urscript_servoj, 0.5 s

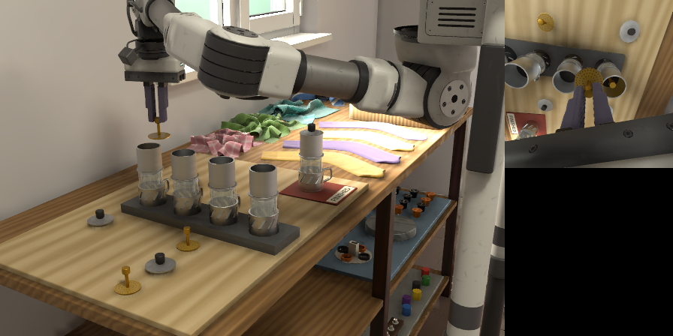R joints -59 102 80 93 78 99 35, 758 106 244, 1 1 -100, 94 33 2, 12. Torso joints 640. Base. Camera -31 996 540, 50 -80 -33, -85 -53 -2
servoj([-1.0380, 1.7803, 1.3918, 1.6312, 1.3651, 1.7274, 0.6047])
rq_move(227)
set_torso([0.640])
set_base([0.000, 0.000, 0.0000])

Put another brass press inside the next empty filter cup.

servoj([-1.1615, 1.7725, 1.3552, 1.8163, 1.3262, 1.7261, 0.5362])
rq_move(237)
